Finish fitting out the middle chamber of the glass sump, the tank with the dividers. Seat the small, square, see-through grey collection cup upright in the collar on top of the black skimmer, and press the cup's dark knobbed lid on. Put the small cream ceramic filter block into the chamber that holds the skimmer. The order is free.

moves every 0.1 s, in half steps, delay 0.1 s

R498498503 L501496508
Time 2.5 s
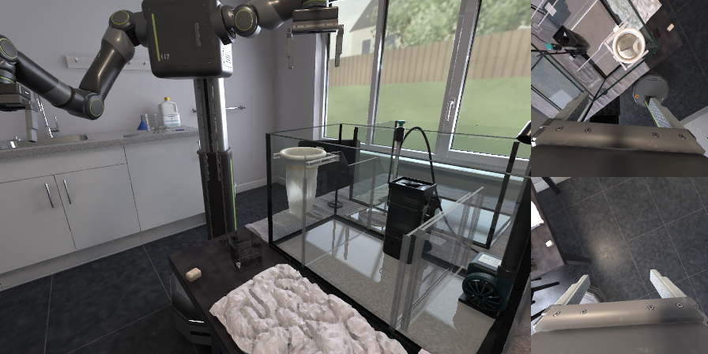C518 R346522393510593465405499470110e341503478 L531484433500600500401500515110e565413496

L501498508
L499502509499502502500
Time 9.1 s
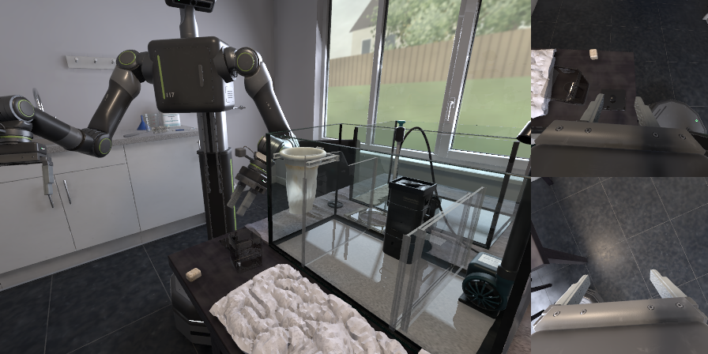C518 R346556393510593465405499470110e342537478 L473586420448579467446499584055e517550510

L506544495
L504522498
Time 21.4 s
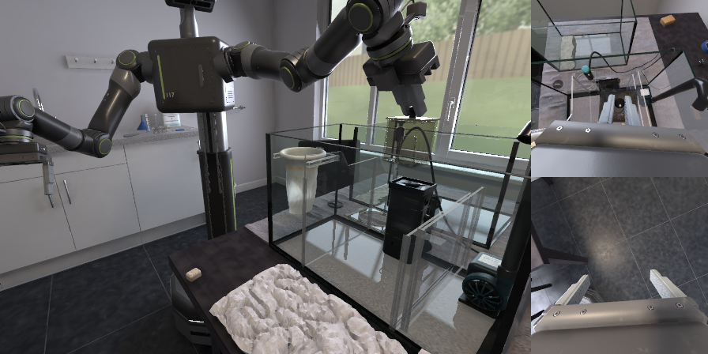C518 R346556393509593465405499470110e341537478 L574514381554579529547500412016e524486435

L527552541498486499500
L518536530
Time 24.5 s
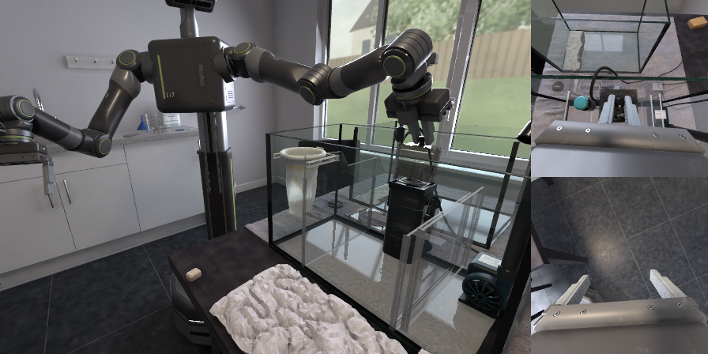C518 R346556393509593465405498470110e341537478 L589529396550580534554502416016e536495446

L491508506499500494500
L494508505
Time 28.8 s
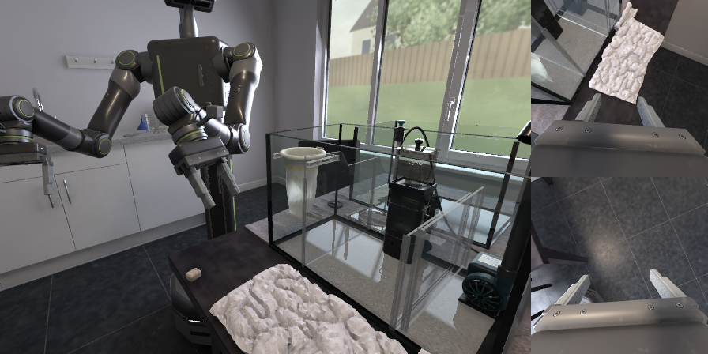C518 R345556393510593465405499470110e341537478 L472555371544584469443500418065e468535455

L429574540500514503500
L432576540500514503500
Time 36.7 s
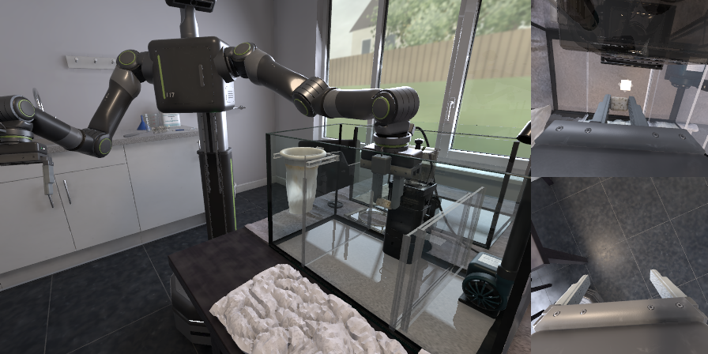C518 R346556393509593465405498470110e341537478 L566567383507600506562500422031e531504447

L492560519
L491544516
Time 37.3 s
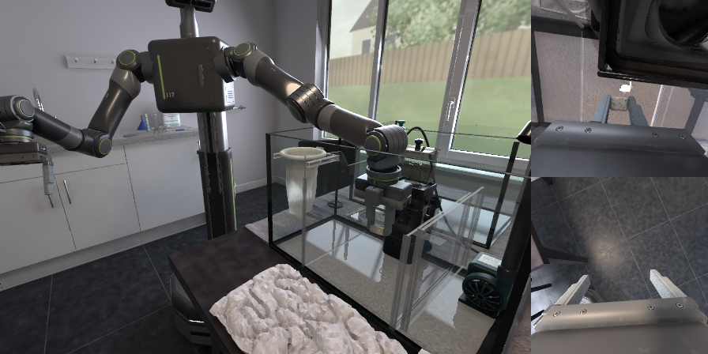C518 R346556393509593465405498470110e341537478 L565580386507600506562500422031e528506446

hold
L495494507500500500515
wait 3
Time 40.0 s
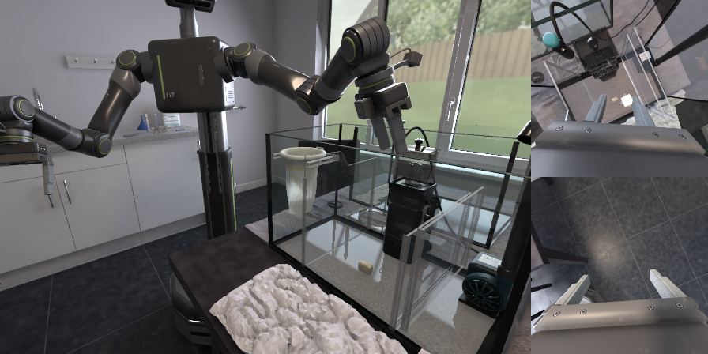C518 R346556393509593465405498470110e341537478 L564527379540592500505497400046e535502449

L495452504501530478500
L494456505501528478500
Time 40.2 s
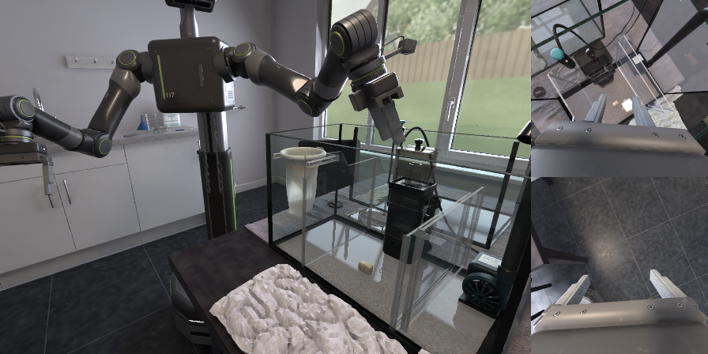C518 R346556393509593465405499470110e341537478 L563522380547588494492497400046e536503451

L494458505500526480500
L495468504500522483500
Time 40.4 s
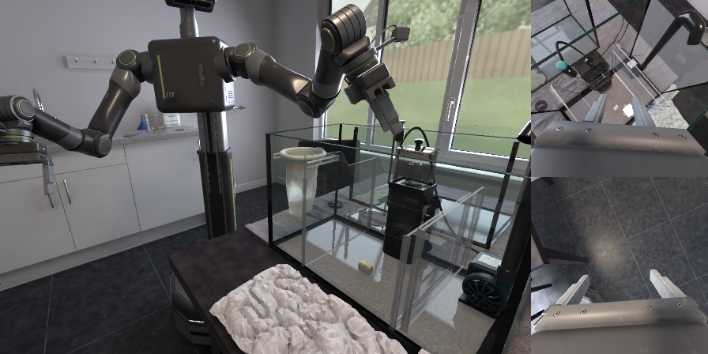C518 R346556393509593465405499470110e341537478 L563517380553584489481498402046e537504452

L496476502501516488500
L496486502
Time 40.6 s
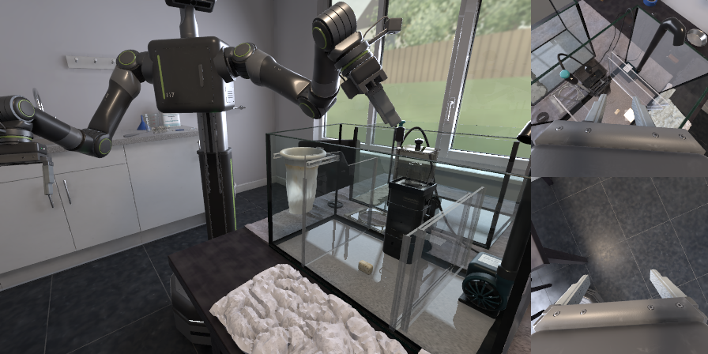C518 R346556393509593465405498470110e341537478 L562514380557581484474500404046e538504453

L498494503
L498498503498500499500
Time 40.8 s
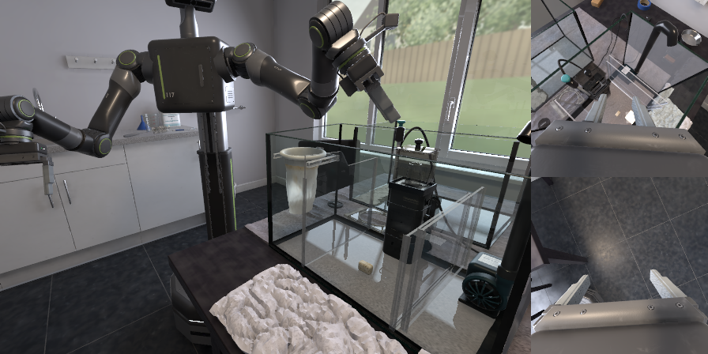C518 R346556393509593465405498470110e341537478 L562513380558580484472500404046e538504453

hold
hold
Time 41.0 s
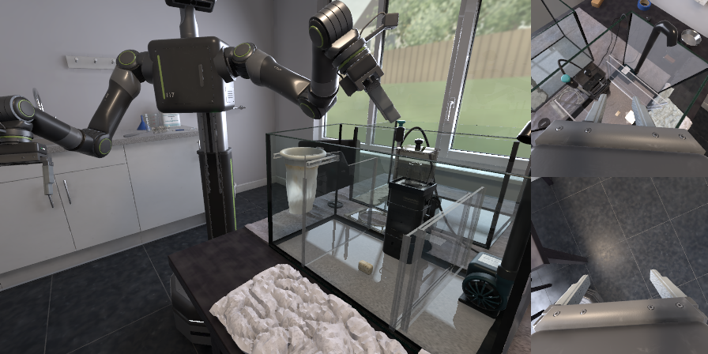C518 R346556393509593465405499470110e341537478 L562513380558580483472500404046e538505453

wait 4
L495496504
hold
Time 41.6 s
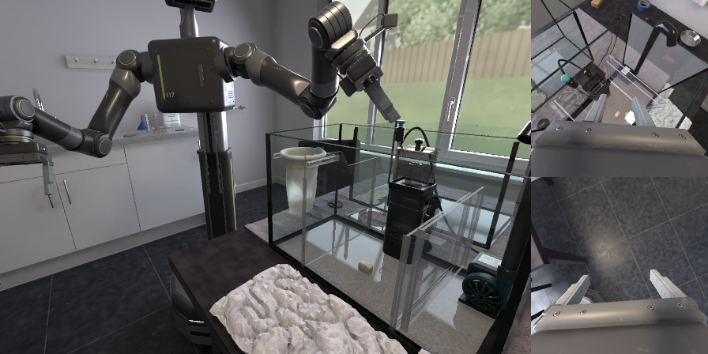C518 R346556393509593465405499470110e341537478 L562513380558580483472500404046e538505453

L498498503
hold
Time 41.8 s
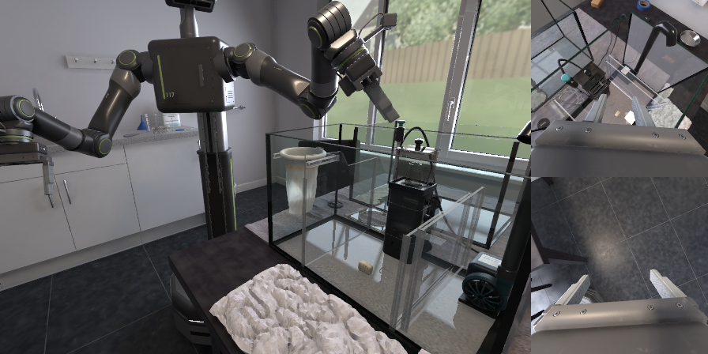C518 R346556393509593465405499470110e341537478 L562513380558580483472500404046e538505453

hold
hold
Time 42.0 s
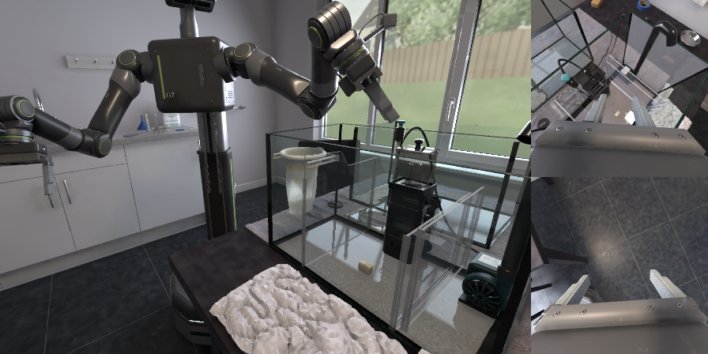C518 R346556393509593465405499470110e341537478 L562513380558580483472500404046e538505453

hold
hold
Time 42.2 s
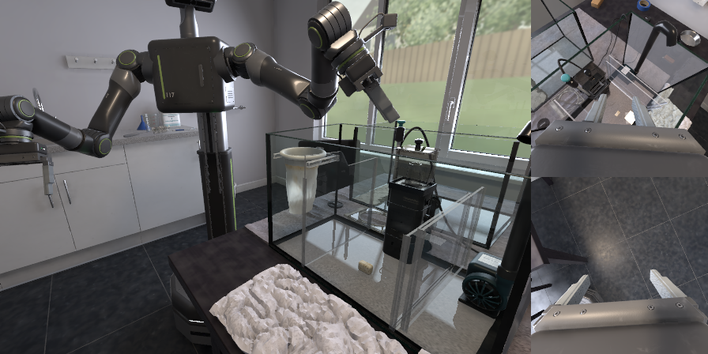C518 R346556393509593465405498470110e341537478 L562513380558580483472500404046e538505453

hold
hold
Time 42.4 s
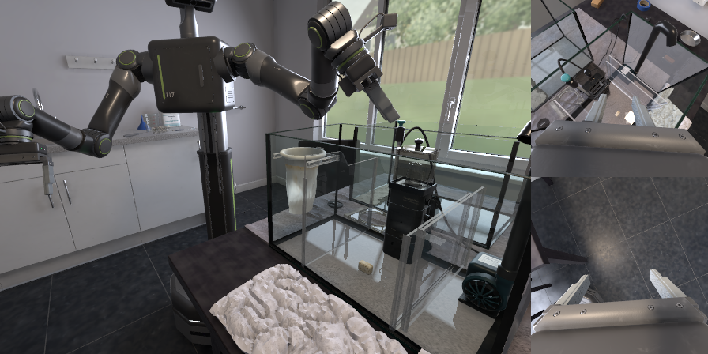C518 R346556393509593465405498470110e341537478 L562513380558580483472500404046e538505453

done
